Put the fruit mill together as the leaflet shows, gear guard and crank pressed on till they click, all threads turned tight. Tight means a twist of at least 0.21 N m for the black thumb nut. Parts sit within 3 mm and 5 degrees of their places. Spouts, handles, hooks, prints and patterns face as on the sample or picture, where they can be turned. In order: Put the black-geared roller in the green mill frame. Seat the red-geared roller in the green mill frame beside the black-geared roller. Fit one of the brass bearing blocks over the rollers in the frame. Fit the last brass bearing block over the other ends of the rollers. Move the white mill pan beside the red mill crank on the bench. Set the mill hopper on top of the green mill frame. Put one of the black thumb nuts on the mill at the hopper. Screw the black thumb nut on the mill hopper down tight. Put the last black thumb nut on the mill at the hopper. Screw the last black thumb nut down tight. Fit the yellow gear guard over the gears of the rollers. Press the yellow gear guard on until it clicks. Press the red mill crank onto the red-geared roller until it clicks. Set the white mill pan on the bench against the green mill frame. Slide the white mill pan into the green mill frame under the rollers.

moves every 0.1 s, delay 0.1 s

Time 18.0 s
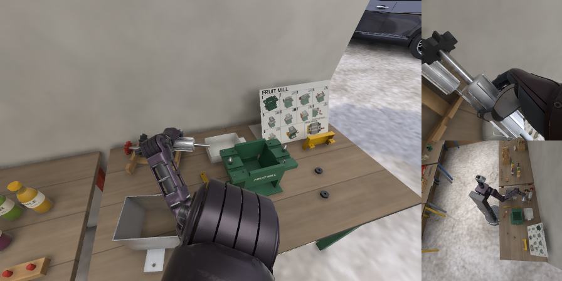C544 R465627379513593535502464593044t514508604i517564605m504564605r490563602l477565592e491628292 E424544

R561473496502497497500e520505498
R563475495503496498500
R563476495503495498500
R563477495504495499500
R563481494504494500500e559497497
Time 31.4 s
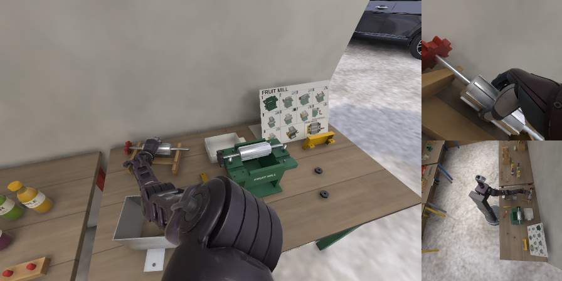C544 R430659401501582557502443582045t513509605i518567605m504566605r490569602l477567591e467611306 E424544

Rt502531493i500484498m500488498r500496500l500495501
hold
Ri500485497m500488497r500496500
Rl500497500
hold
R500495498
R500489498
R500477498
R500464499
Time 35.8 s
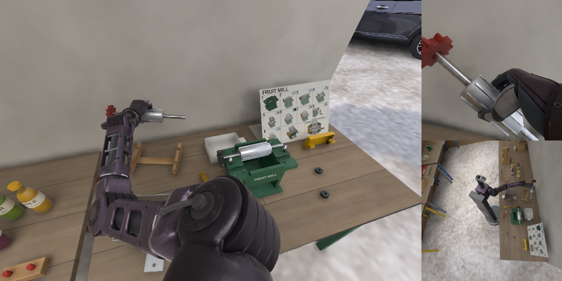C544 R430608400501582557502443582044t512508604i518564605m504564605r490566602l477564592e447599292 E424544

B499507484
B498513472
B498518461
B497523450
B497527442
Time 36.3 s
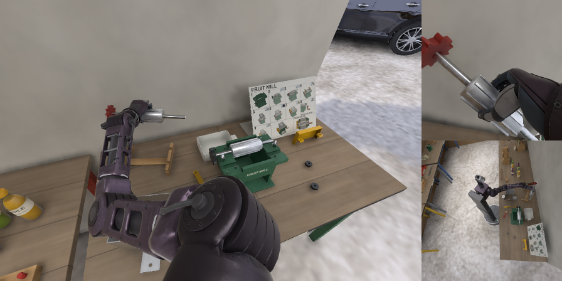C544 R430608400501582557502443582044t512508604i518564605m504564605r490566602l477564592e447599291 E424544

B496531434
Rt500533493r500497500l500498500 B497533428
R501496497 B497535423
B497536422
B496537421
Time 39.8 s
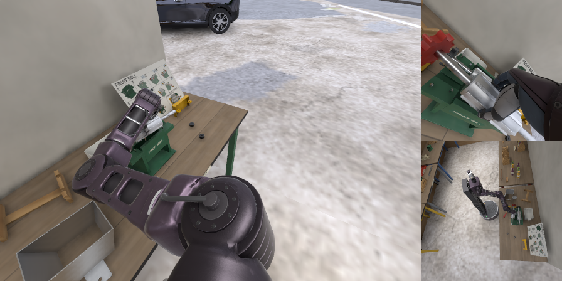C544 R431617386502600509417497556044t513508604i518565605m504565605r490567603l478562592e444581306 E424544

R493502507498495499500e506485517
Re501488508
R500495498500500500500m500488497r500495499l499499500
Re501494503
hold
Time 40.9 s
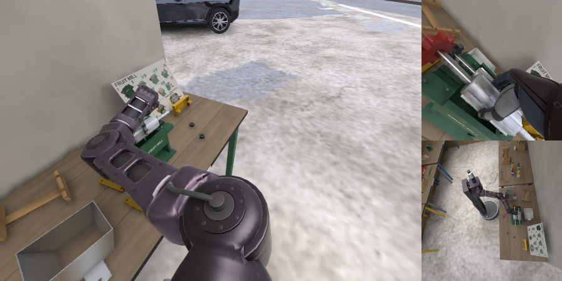C544 R427621390505600503412503547044t513509604i518565605m504565606r489567603l477562592e446574313 E424544

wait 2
R500500497501499499500e500498502
R500506497501498499500e501499502
R499511496501497499500e501499502
R500511497e502501502
R500509497501498500500e503504503
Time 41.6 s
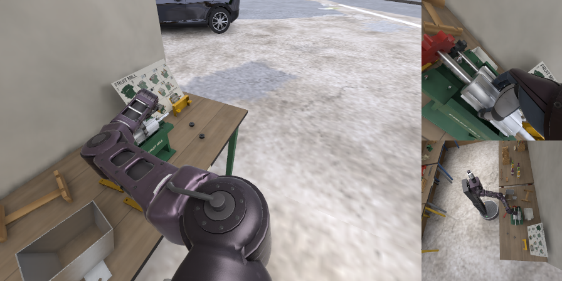C544 R426625390506600504411504544044t513509604i518566605m504565606r489567603l477562592e446574313 E424544

R501508497e503505502
R501507498e504506502
R501507498e504505502
R502509498e504505502
R502511498t499531493i499485498m500490497l499498500e504507503
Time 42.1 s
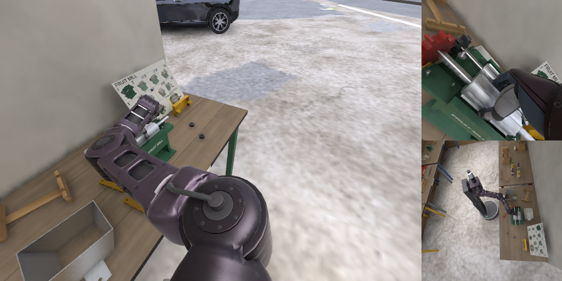C544 R426630390506600505410503544044t513509604i518566605m503565606r489568603l477562592e447576314 E424544

R501511498e503506502
R501511499e503504502
Ri500483497r501495498e503504502
Rt502530492i500484497r501495499l501498500
hold
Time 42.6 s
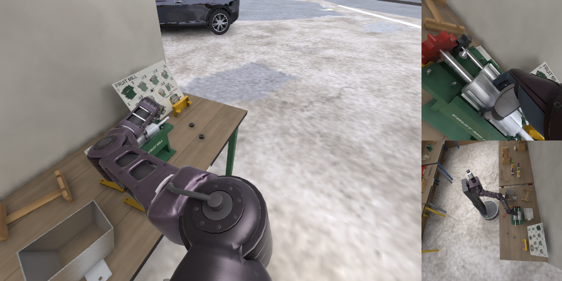C544 R425630391504600507410501544043t513510605i517567605m503565606r489568602l476562592e447577316 E424544

hold
R501504499
R500499499
R500493499
R500487498
R501483498
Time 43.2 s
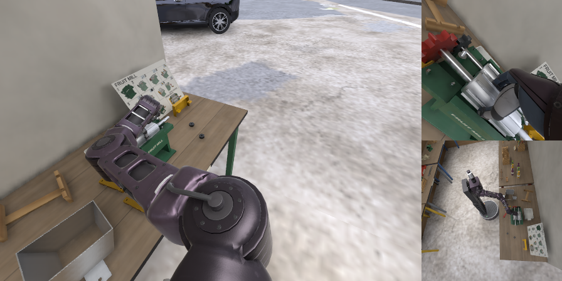C544 R426629390505600505410502543044t515510604i517567605m503566605r490568603l477561592e447576314 E424544

R501481497
R502485496
hold
R501495498
Rt499530492r500496499
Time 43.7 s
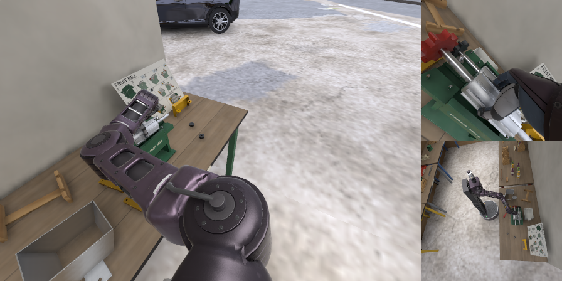C544 R426625389506600505410504543044t515510604i517567605m503566605r490568603l477561592e446574313 E424544

hold
hold
R500497498499500497500
R500499498497499493500
R500502499496498490500t498530492
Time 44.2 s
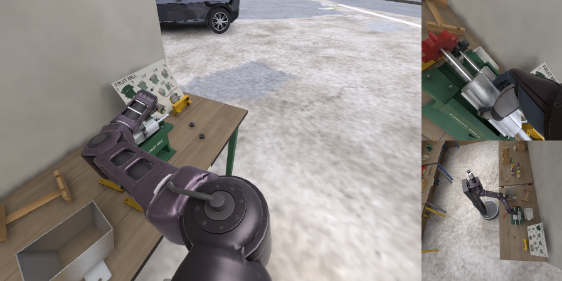C544 R426625389509600503410507543044t515510604i517567605m503566605r489568602l477561592e446574314 E424544

R501503499496498490500
R500505498498498493500
R501506498e505501505
R500508497e503502504
R501508498
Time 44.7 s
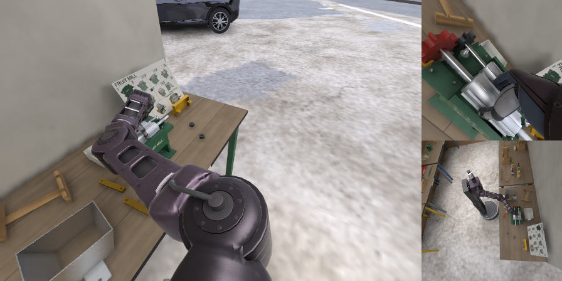C544 R426629389521598499410519540044t515510604i517567605m503566605r489568602l477561592e449575317 E424544

R500510498
R500513499
R500513499
Rt501530493
hold
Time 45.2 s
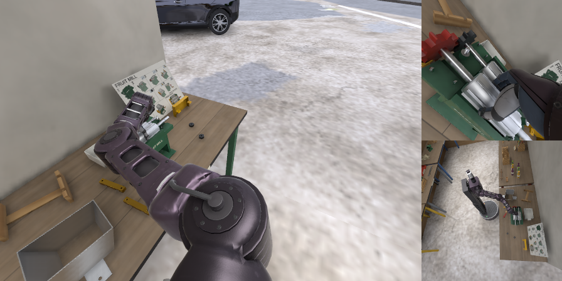C544 R425630391518598501410516541043t515511604i517567605m503565606r489568602l477561592e449575320 E424544

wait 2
R500507499
R500501498
R500495498
R499489498
R500485498
R501483497e498488502
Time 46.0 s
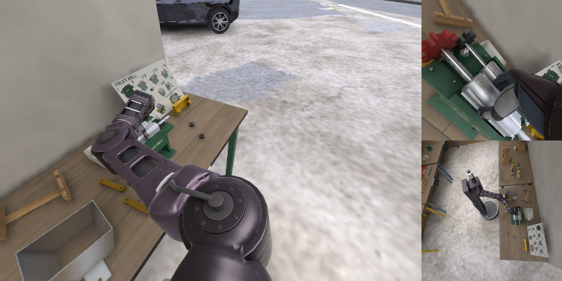C544 R426629390519598500410518540044t516510604i517567605m503565605r489568602l477561592e449574317 E424544

R501485497e498486502
Re500491504
hold
hold
hold
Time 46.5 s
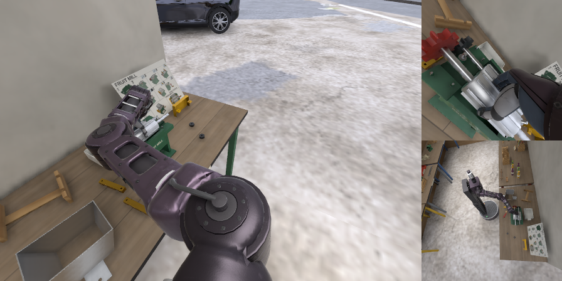C544 R426626390520598499410519540044t516510604i517567605m503566606r489568602l477561592e448571317 E424544

hold
Rt498530492
hold
R501496497
hold
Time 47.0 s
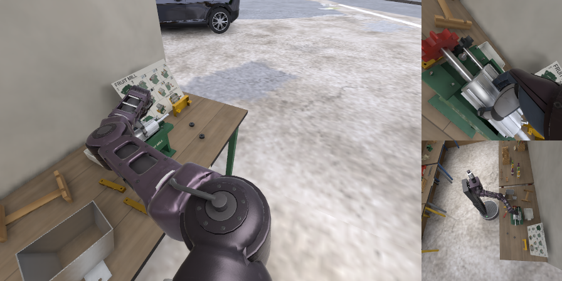C544 R426626389520598499410519540044t515510604i517567605m503566606r489568602l477561592e448571317 E424544

hold
hold
hold
hold
R501496497502500503500
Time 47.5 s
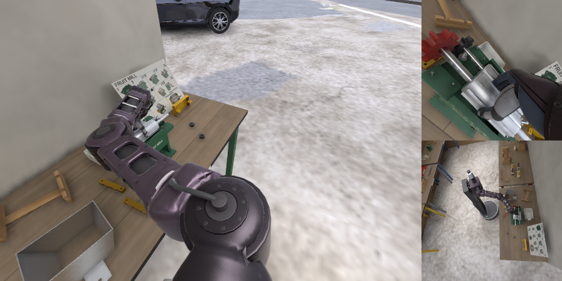C544 R426626389520598499410519540044t515510604i517567605m503566606r489568602l477561592e448571317 E424544

R502497497504500506500
R503497496505500508500e494500492
R503497496506500509500e494500493
R502497496506500509500e495501494
R502498497506500509500e497503496
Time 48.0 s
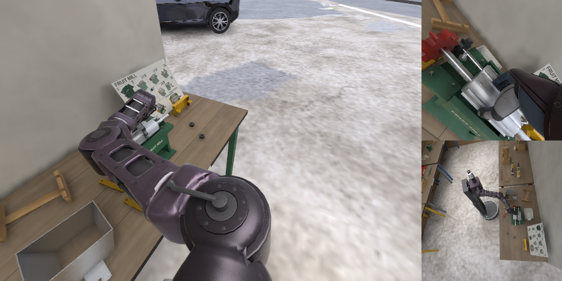C544 R426626389510599505409507541044t515510604i517567605m503566606r489568602l477561592e445571313 E424544

R502500497505500509500
R503502497505500507500
R502504497503500504500
R501506497
R502508497e503504504
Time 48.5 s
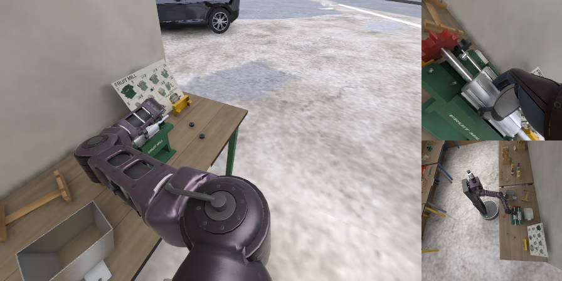C544 R426628389497599513409492541043t515510604i517567605m503566606r489568602l477561592e444574311 E424544

R502510497500499500500e504505504
R501511497e504507503
R503510497e504508503
Re503506502
R503509497t503528493i500483497r501495499
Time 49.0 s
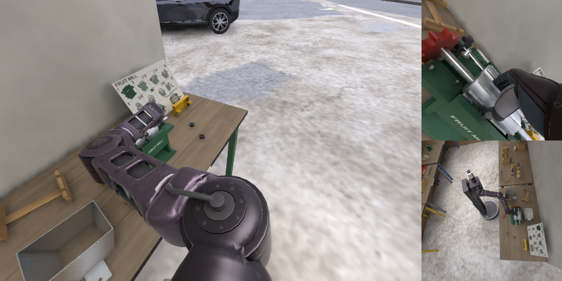C544 R426631390497599514409491540043t512512604i517567605m502567606r489570602l477561592e445575312 E424544

hold
Rt503529493r500496500
hold
hold
R503503497
R503497497
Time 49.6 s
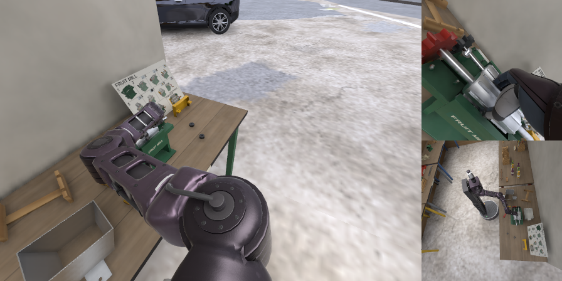C544 R425632390497599514409492540043t511512604i517568605m503567606r489571603l477561592e445576313 E424544

R503491497
R503485497
R503480496
R502481496
R501487497
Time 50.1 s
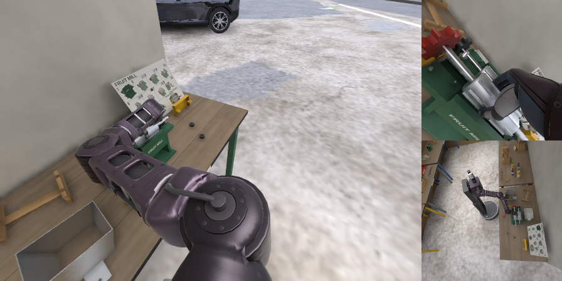C544 R426628389497599513409492540044t514511604i517568605m503567606r489570603l477560592e444573310 E424544

R501492499t499529492l499501500
R501495499
hold
Rt498530492
hold
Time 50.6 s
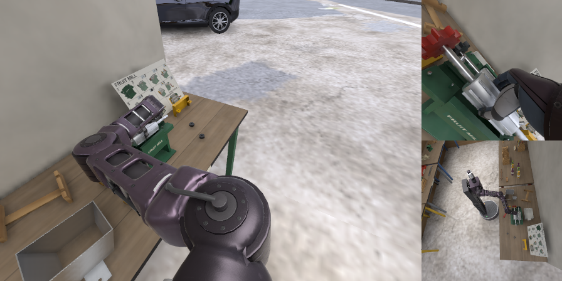C544 R426626389497599513409492540044t514511604i517567605m503567606r489570603l477561592e444572311 E424544

hold
hold
hold
R501496498499501497500
R500497499498501494500e502497505
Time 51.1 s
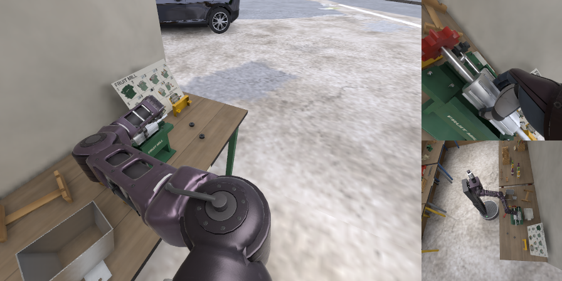C544 R426626389497599513409492540044t513511604i517567605m503567606r489570603l477561592e444572311 E424544

R500497499497501492500t498530492i500484497r501496499
R500497500497501490500
R500497500497502490500
R500497500497502490500
R500499499497501491500
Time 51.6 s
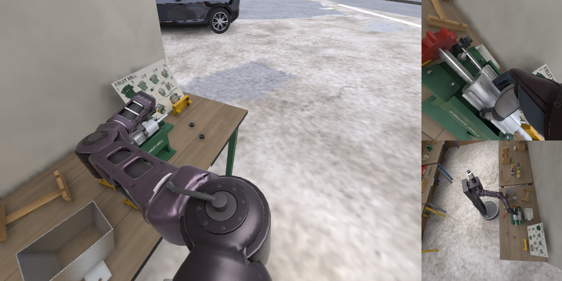C544 R426627389513599507410509542044t511511604i517567605m503567606r490571602l477561592e445572312 E424544

R500501499497501492500
R500504499
R501505499500500498500
R501506498
R501507497
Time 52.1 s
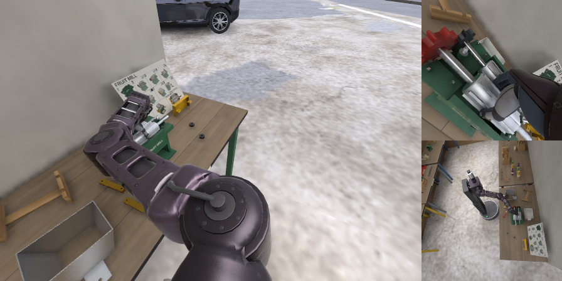C544 R426630390522597504412519543044t511511604i518567605m503567606r490571602l477561592e447573315 E424544

R500510498
R499511499t501529493m501489497r500496500l500499500
R499511499
R500511499
Rt504529493i500484497m501489497
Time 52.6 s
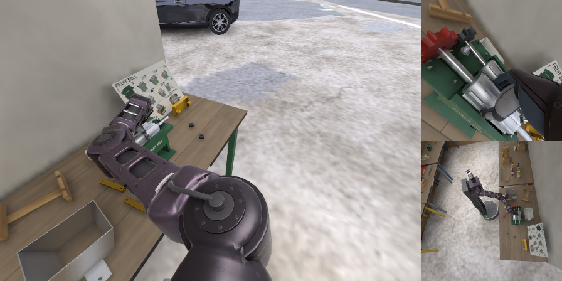C544 R425631391521598505411516543043t511511604i517567605m503566606r490571602l476561592e447575317 E424544

hold
hold
R499505499
R499500498
R499494498e498494502
R499488498e498491502
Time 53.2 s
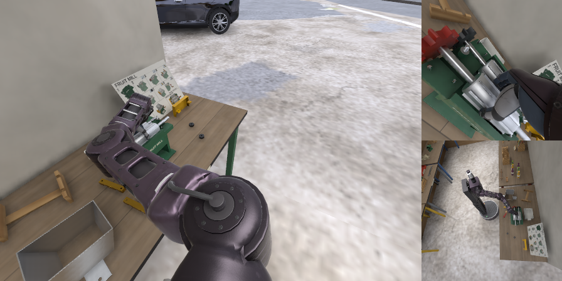C544 R426630391521598505411517543043t513511604i518567605m504566606r490570603l477561592e447574316 E424544

R499483497499500499500e497488502
R500481497
R501486496
R502491497t499530493l500501500
hold
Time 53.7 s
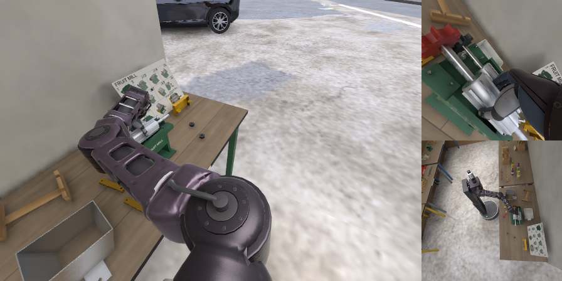C544 R426625390522597504411519543044t514511604i518567605m503567606r490570603l477561592e446570315 E424544

hold
hold
hold
R501496497502500503500
R501497497505500505500
R501498497507501507500
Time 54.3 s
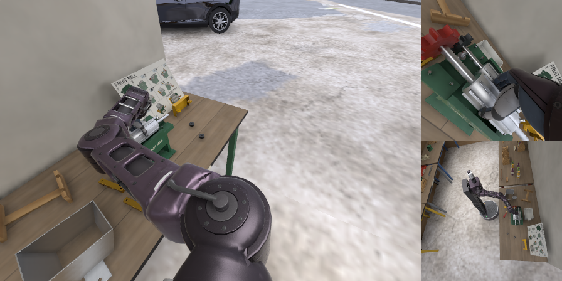C544 R426625390522598504411518543044t513511604i518567605m503567606r490570603l477561592e446570314 E424544

R501498496507501508500
R502499496507501508500
R501499496508500508500t499530492l500499500
R501501497507500508500
R501503497506500507500
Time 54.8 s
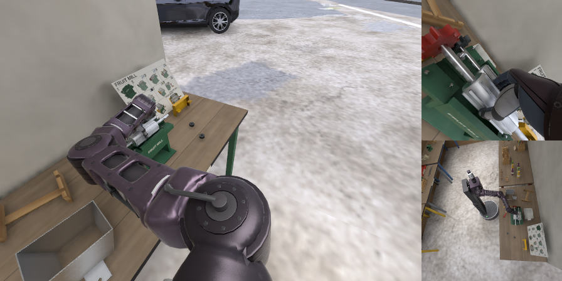C544 R426626389508598516411500545044t513510604i518567605m503567606r490570603l477561592e442572308 E424544

R501505498
R501506497
R501506497
R501506498e503504503
R501507498t498530493e503503504
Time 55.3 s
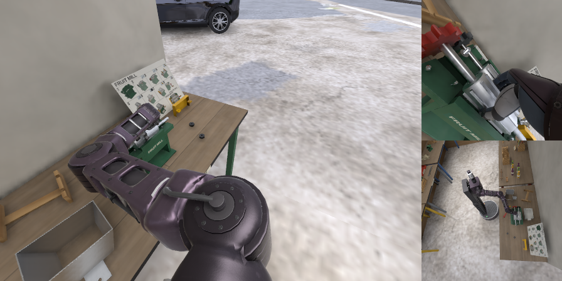C544 R426631389502598521411492545043t512511604i518567605m503567606r490570603l477561592e442576307 E424544

R501509498500500500500e503505502
R501509498e503507503
R501509499e503506503
Re502503502
hold
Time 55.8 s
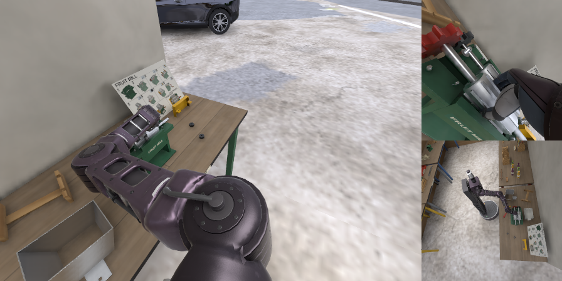C544 R425631390501598521411491545043t511511604i517567605m503566606r489571603l477561592e442577309 E424544

hold
R501504499
R501498499
R501492499
R501486498
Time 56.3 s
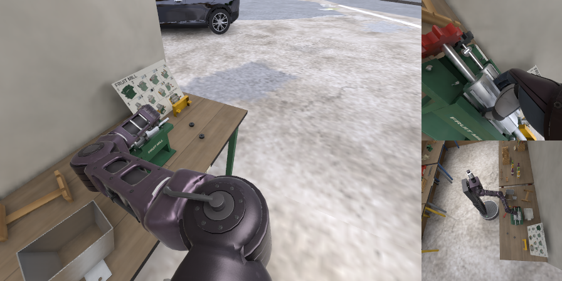C544 R425631390501598521411492545043t512511604i517567605m503567606r489571603l477561592e442576308 E424544

R501481498
R501480497
R501486497
R501492497
hold
